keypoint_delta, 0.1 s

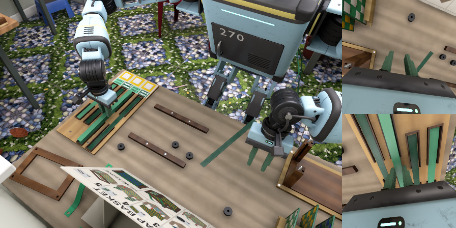R -251 725 601, 0 100 0, -84 0 54, 18. L 254 648 338, -13 96 -24, -88 0 48, 30. Base. Camera 758, 0 78 63, 100 0 0

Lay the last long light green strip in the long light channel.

R500510500496500502504500498 L500500500500500500500500500 B500500500
